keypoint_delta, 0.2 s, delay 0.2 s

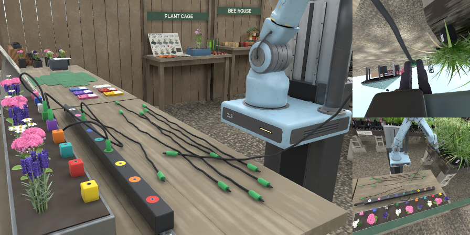R 384 51 514, 4 71 -70, 100 0 6, 10. Base. Camera 352, 0 30 95, 100 0 0

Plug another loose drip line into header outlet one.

R409505434511501502490501502
